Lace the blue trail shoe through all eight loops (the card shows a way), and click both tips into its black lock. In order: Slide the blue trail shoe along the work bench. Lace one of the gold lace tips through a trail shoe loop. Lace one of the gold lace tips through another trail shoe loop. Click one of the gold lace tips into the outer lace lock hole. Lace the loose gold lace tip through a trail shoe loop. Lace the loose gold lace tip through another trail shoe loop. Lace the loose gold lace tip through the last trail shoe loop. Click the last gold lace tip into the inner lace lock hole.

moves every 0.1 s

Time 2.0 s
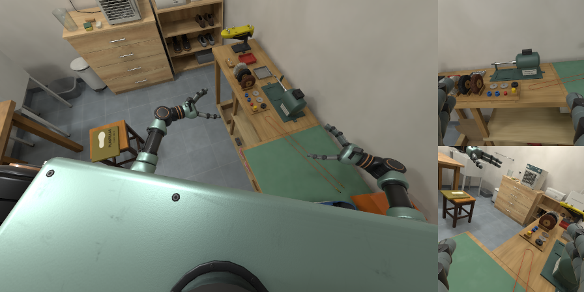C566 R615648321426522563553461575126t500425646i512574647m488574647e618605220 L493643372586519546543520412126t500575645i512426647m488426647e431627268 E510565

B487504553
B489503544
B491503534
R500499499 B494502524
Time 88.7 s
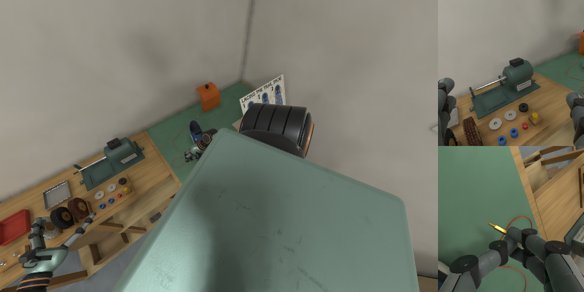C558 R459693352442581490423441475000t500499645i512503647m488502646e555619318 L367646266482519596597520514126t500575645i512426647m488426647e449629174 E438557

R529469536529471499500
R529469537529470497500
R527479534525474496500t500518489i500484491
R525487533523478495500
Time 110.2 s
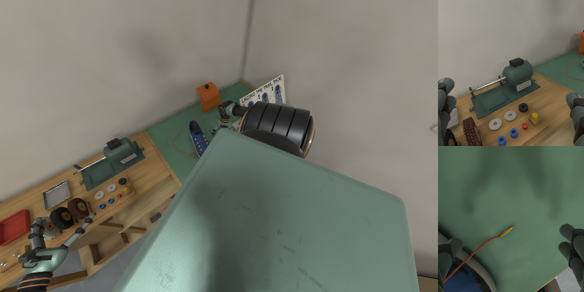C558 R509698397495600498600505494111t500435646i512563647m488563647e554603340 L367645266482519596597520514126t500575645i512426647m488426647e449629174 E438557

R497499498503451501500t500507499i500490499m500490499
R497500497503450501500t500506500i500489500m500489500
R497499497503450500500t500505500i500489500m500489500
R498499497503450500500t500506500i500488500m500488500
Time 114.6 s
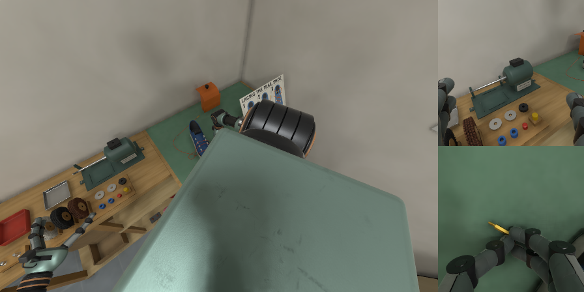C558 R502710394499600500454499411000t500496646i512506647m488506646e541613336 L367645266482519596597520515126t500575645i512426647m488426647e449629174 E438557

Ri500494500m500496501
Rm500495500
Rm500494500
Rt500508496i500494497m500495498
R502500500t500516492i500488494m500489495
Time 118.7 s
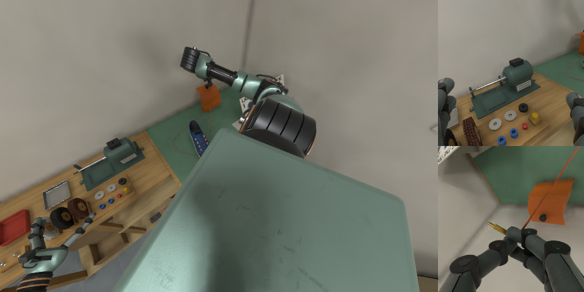C558 R493612431528566570417553484000t500499645i512503647m488503646e547587355 L367645266482519596597520514126t500575645i512426647m488426647e449629173 E438557

hold
hold
R501498498
hold
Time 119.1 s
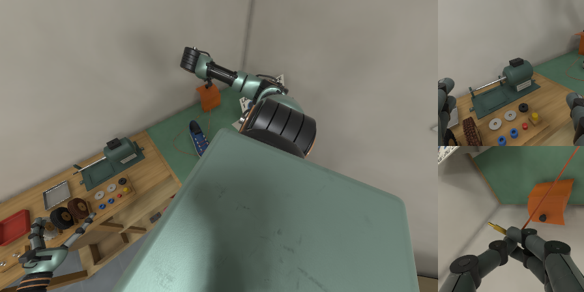C558 R493612431528566570417553484000t500499645i512503647m488503646e547587355 L367645266482519596597520514126t500575645i512426647m488426647e449629173 E438557

hold
hold
hold
hold
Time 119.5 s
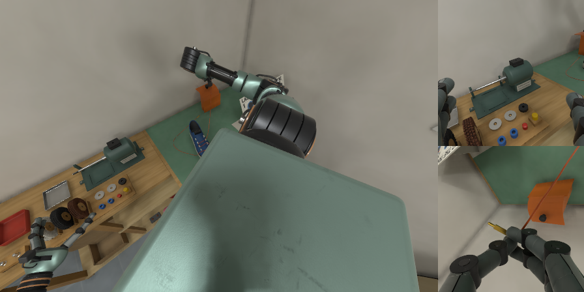C558 R493612431528566570417553484000t500499645i512503647m488503646e547586355 L367645266482519596597520514126t500575645i512426647m488426647e449629173 E438557

R508523489500511506500
R516548479500522511500
R520560473501528513500t500511494i500489495m500492496
R521558472503529513500t500513493i500488494m500490496
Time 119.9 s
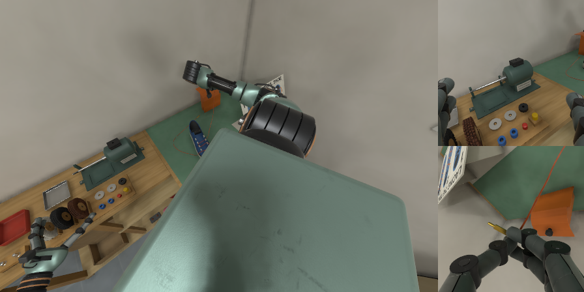C558 R498628424537569562410542506000t500499645i512503647m488503646e547594351 L367645266482519596597520514126t500575645i512426647m488426647e449629173 E438557

R520555472505529513500t500515492i500486493m500489495
R520555470506530512500t500517490i500484492m500487494
R520554468507530512500t500519489i500483491m500486493
R519551467509530511500t500521487i500481490m500485492
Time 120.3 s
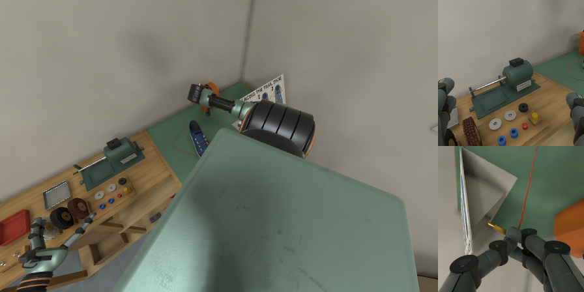C558 R506651412548572550415525546000t500499645i512503647m488502646e547605342 L367645266482519596597520514126t500575645i512426647m488426647e449629173 E438557

R519549466511530510500
R518550464512530510500t500518489i500483491m500487493
R514552465514528512500t500516491i500485493m500490495
R510557466517527514500t500518490i500484492m500488494
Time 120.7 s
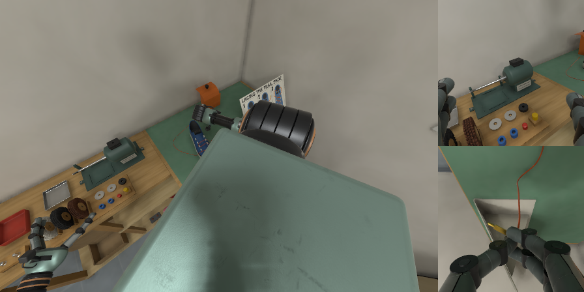C558 R513672398556572541439503579000t500499645i512503647m488502646e546615331 L367645266482519596597520514126t500575645i512426647m488426647e449629174 E438557

R505557467518525516500t500520488i500482491m500486493
R500553469519523517500t500521487i500481490m500486492
R495539473519521517500
R488521479518519516500
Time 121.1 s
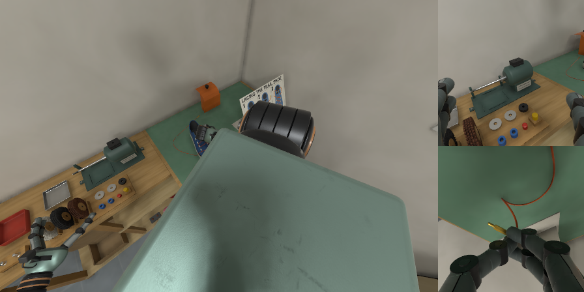C558 R513694386553574541471470591000t500499645i512503648m488501646e543623318 L367645266481519596597520514126t500575645i512426647m488426647e449629174 E438557

R474495487518514517500t500518489i500483491m500488494
R460476494518510519500t500512493i500488494m500493496
R455467496518509521500t500510495i500490495m500495497
R457467495516510522500
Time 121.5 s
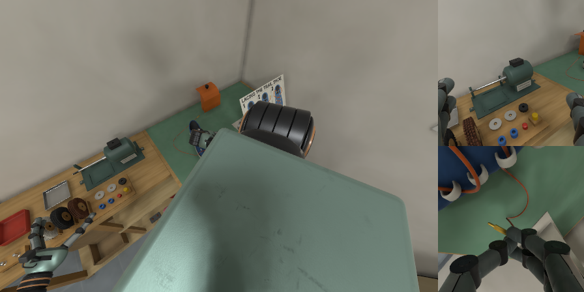C558 R499688383542574552498443582000t500499645i512503648m488503646e541626313 L367646266482519596597520514126t500575645i512426647m488426647e449629174 E438557

R462477491512511521500t500511494i500489495m500493497
R466487490509512521500t500510495i500490495m500493497
R463492490507512522500
R461493492506511522500
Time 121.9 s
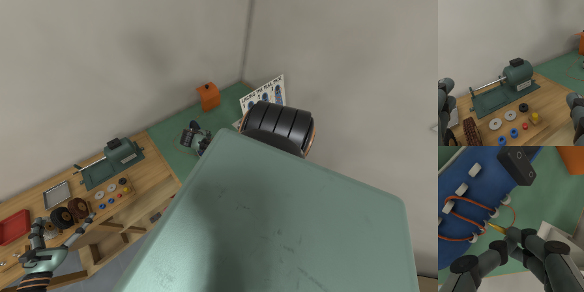C558 R483681380528577557530436571000t500499645i512503648m488503646e536628309 L367645266482519596597520515126t500575645i512426647m488426647e449629174 E438557

R473495495503507515500
R490498497501502506500
R500499499
hold
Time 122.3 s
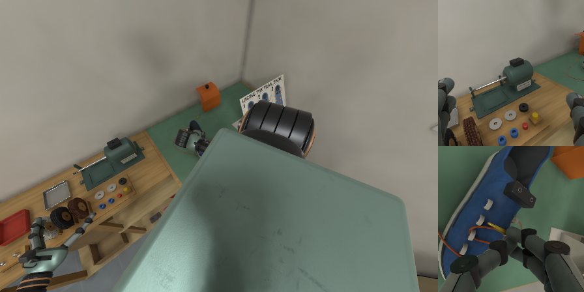C558 R476680379521579558542439567000t500499645i512503648m488503646e534629307 L367646266482519596597520515126t500575645i512426647m488426647e449629174 E438557

hold
hold
R500499500
R500499501
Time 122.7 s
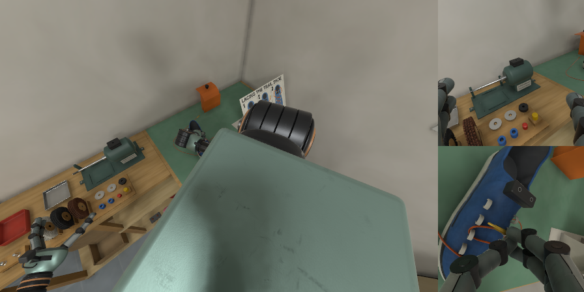C558 R476680379521579558542439567000t500499645i512503648m488503646e534629307 L367646266482519596597520514126t500575645i512426647m488426647e449629174 E438557

hold
hold
hold
R501505509
R501510518500500501500
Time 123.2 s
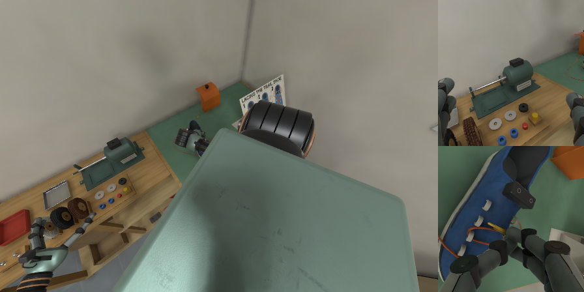C558 R476681380521579558542439567000t500499645i512503648m488503646e533629309 L367645266482519596597520515126t500575645i512426647m488426647e449629174 E438557

R500511517
R498510509t500511495i500489495m500492497
R496508502
R495506497t500511494
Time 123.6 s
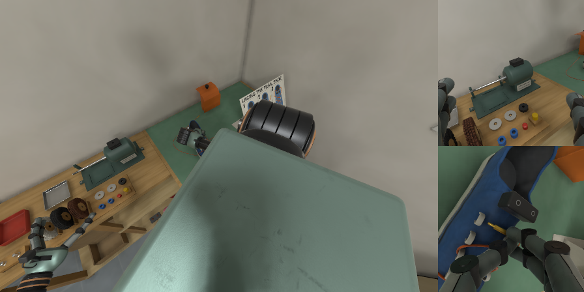C558 R475686385521579558543439567000t500499646i512503648m488503646e531628311 L367645266482519596597520514126t500575645i512426647m488426647e449629173 E438557

R494505495
R493504496
R491503497
R491502496
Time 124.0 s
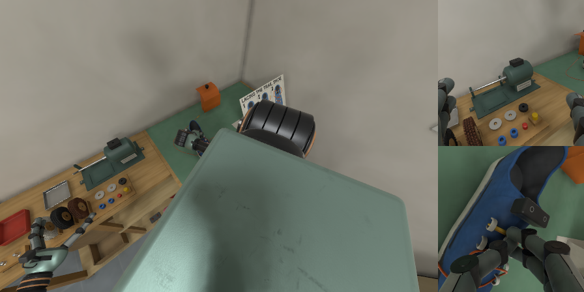C558 R472688384521579558543439567000t500499645i512503648m488503647e527629310 L367646266482519596597520515126t500575645i512426647m488426647e449629174 E438557

R494501497
hold
Rt500510495i500490495m500493497
hold
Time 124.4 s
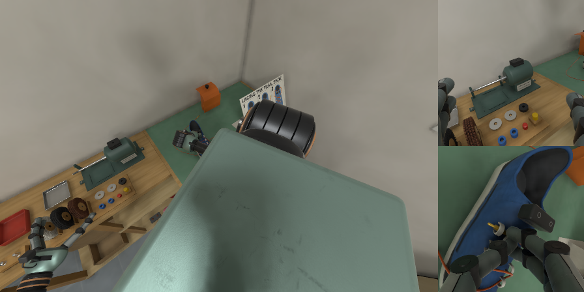C558 R470688383521579558543439567000t500499645i512503648m488503647e525629309 L367645266482519596597520514126t500575645i512426647m488426647e449629174 E438557

hold
hold
R502498501t500508496i500492496m500495497
R503497501t500499498i500500498m500501499
R503496500t500490500i500508499m500509500
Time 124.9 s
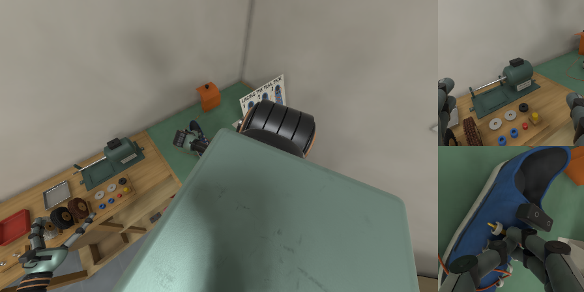C558 R471688384521579558543439567000t500498645i512503647m488504646e526629309 L367646266482519596597520514126t500575645i512426647m488426647e449629174 E438557

R503493496t500487500i500511499m500511500
R500481488i500512500
R497471481i500507500
R497477484i500502500
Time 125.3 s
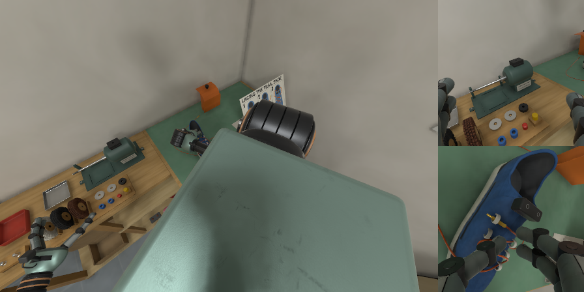C558 R470680379520579558543440567011t500486645i512514646m488514646e528629307 L367645266482519596597520514126t500575645i512426647m488426647e449629174 E438557

R499491492t500499500
hold
hold
hold
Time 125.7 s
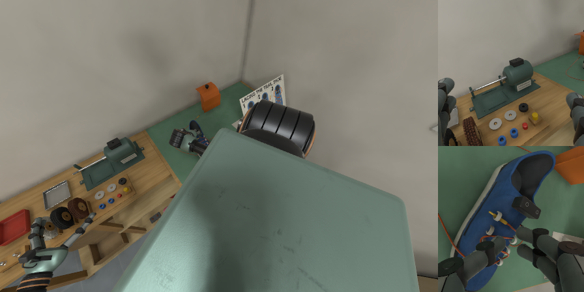C558 R470679378521579558543439567012t500485645i512514646m488514646e528630306 L367646266482519596597520514126t500575645i512426647m488426647e449629174 E438557

hold
Rt500497501i500503501m500503501
Rt500482505i500517505m500517505
Rt500465506i500534505m500537505
R501499500t500450501i500550501m500551500
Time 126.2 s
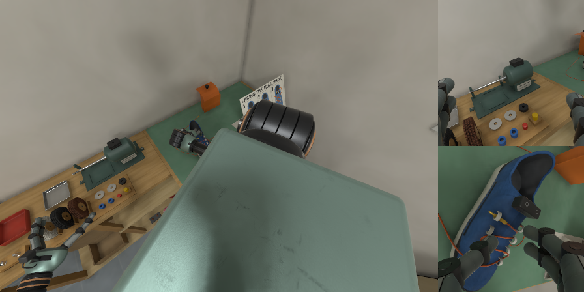C558 R470679378521579558543439567043t500469650i512529651m488530651e528630306 L367645266482519596597520515126t500575645i512426647m488426647e449629174 E438557

Rt500455495i500541497m500541496
Ri500530495m500528495
hold
Rt500495498m500506498
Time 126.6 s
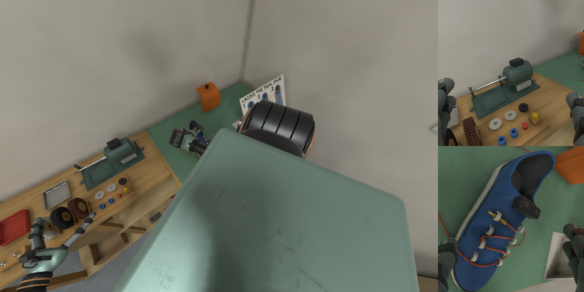C558 R470679378521579558543439567126t500426646i512572648m488573648e528630306 L367646266482519596597520514126t500575645i512426647m488426647e449629174 E438557

Ri500502499
Rt500499500
R500499500498492493500t500510500i500492499m500492499
R498499501494478481500t500513501i500489500m500488500
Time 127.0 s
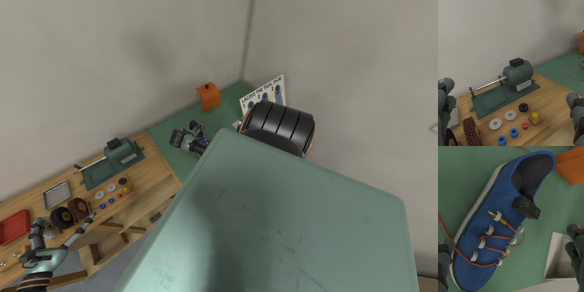C558 R470679378521579558538439569126t500426646i512572647m488572647e527630306 L367645266482519596597520514126t500575645i512426647m488426647e449629174 E438557

R496499502490467472500t500512500i500489500m500489500
R495500502488463469500t500508500i500490500m500489500
R495501502488463470500t500507500i500490500m500489500
R496501502487463469500t500506500i500490500m500489500
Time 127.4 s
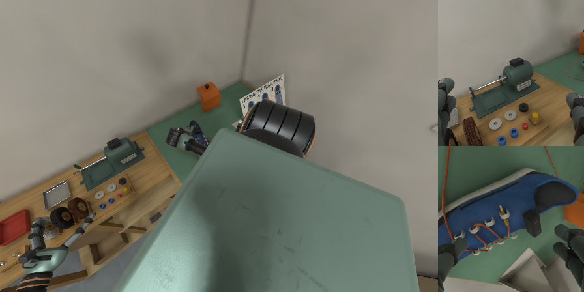C558 R468679379525578557476448582100t500440646i512557647m488557647e523629307 L367646266482519596597520515126t500575645i512426647m488426647e449629174 E438557

R495501502486462469500t500506500i500490500m500489500
R495501502486462469500t500506499i500490499m500489497
R495502501486463470500t500507499i500490496m500488493
R495503501485462470500t500508499i500489490m500487487
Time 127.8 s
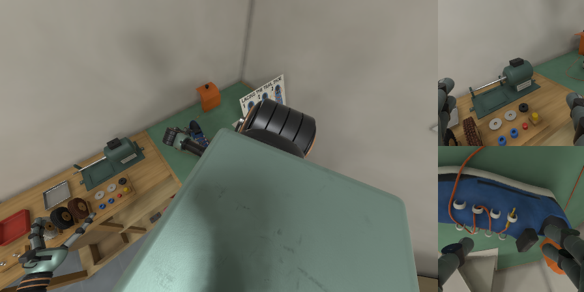C558 R466680380529578556422486561079t500448646i512545646m488542644e517629307 L367645266482519596597520515126t500575645i512426647m488426647e449629174 E438557

R494503501484462470500t500508498i500487485m500488487
R494503501484462470500t500509495i500488488m500489491
R494503501484463471500t500509492i500489493m500490496
R494504501483463471500t500510488i500490497m500491498
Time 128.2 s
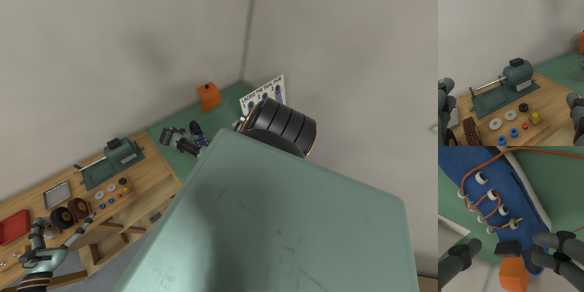C558 R463682381533578554406532511053t500459641i512530632m488528632e512628308 L367646266481519596597520515126t500575645i512426647m488426647e449629174 E438557

R494505500483462471500t500511489i500490499m500487499
R494506499483462471500t500509492i500487499m500488499
R495506499482463471500t500507496i500489500m500495500
R494506499481463471500t500506499i500495500m500495500
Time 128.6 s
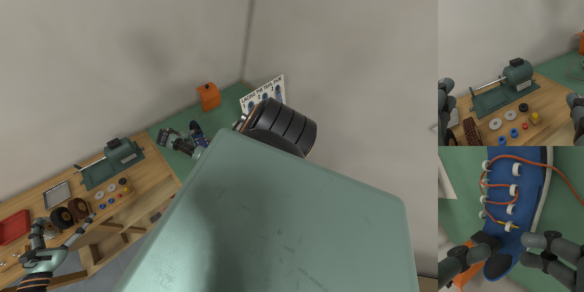C558 R460685381536577553436562454028t500471629i512516631m488516630e506627309 L367645266481519596597520515126t500575645i512426647m488426647e449629174 E438557

R494506499481463472500t500506500i500497500
R494507498481462472500t500510500
R496506498485471478500t500503499
R498503498492484488500t500506498i500495498m500496498
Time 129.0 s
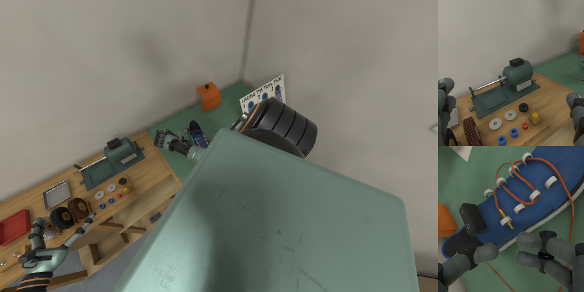C558 R458688380539576552491559420017t500479629i512514631m488513631e501625309 L367646266482519596597520515126t500575645i512426647m488426647e449629174 E438557

Rt500505500i500499500m500500499
Rm500501500
Rt500502501m500501501
R505503503t500503498i500497499m500497499
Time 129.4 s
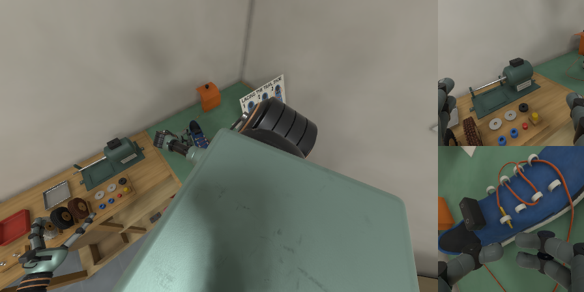C558 R458688380539576552496557418012t500484629i512512630m488513630e501625309 L367645266482519596597520514126t500575645i512426647m488426647e449629174 E438557

R510511508500500501500t500501500i500499500m500499500
R513515510t500502500i500501500m500501500
R512514508t500501501m500502501
R508509506
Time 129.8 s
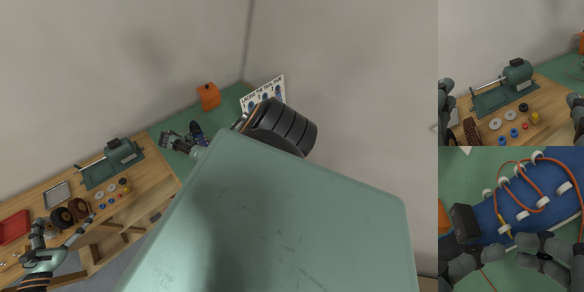C558 R462693384539576552496557418010t500486629i512512630m488512630e503625311 L367646266482519596597520514126t500575645i512426647m488426647e449629174 E438557

R505506504
hold
R501500500
hold
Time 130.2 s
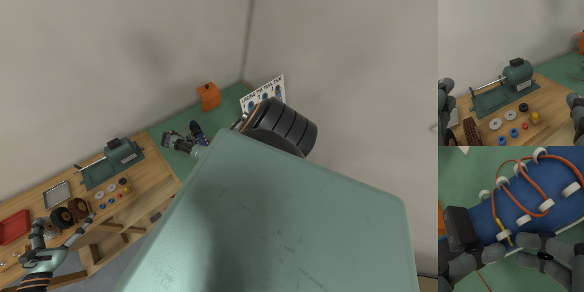C558 R463695385539576552496557418010t500486629i512513630m488513630e503624312 L367646266482519596597520514126t500575645i512426647m488426647e449629174 E438557

hold
Rt500505500i500495500m500495500
hold
Rt500505500m500495500
Rt500504500i500495500m500495500
Rt500503500i500495500m500496500
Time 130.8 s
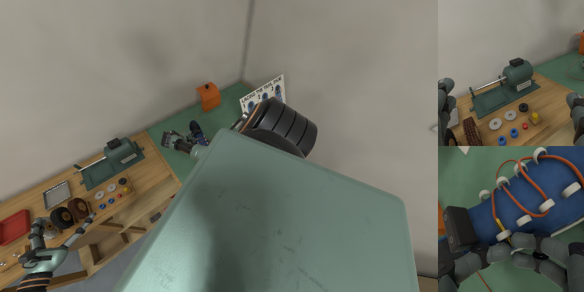C558 R463695385539576552496557418000t500491629i512508630m488507631e503624312 L367646266482519596597520514126t500575645i512426647m488426647e449629174 E438557

Rt500503500
Rt500500499i500499499m500499499
Rt500503497i500497497m500497498
Rt500505495i500494495m500495496
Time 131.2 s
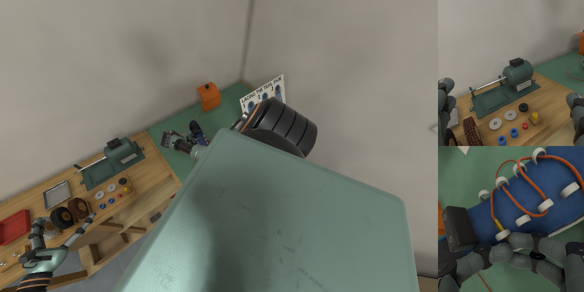C558 R463695385539576552496557418000t500493628i512506631m488505630e503624313 L367646266482519596597520514126t500575645i512426647m488426647e449629174 E438557

Rt500506496
Rt500506497i500493497m500495498
Rt500504498i500495499m500497499
Rt500501500i500497500m500499500
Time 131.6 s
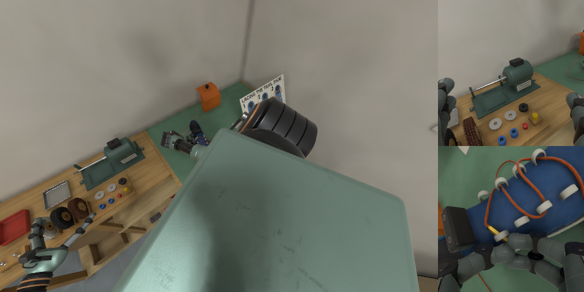C558 R463695385539576552496557418000t500495628i512505629m488503629e503624312 L367645266482519596597520514126t500575645i512426647m488426647e449629174 E438557

Ri500499500
R500499500499500501500
R498499499498502505500m500499500
R496499497497504510500
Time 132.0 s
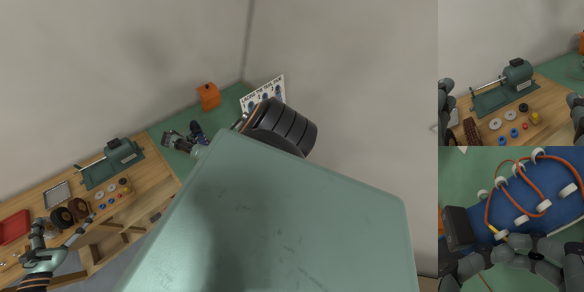C558 R462695385537578550494556418000t500495628i512505630m488503630e503624313 L367646266482519596597520514126t500575645i512426647m488426647e449629174 E438557

R496499496496505513500
R497498496496506515500
R498498497496506514500
R498499497497505513500
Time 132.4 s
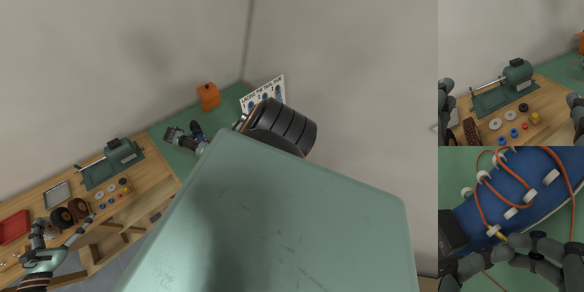C558 R460695383525586544476549416000t500495628i512505630m488503630e510626314 L367645266482519596597520514126t500575645i512426647m488426647e449629174 E438557

R497500498498503508500
R496500497499501504500
R493501497
R492501495
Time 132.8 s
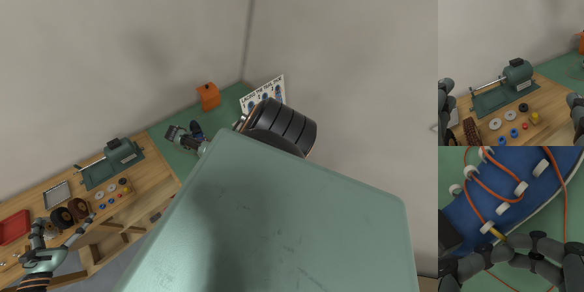C558 R458696382519589542471546416000t500495628i512505630m488503630e511626314 L367646266482519596597520514126t500575645i512426647m488426647e449629174 E438557

R491502495
R490502494
R489503493
R489503493
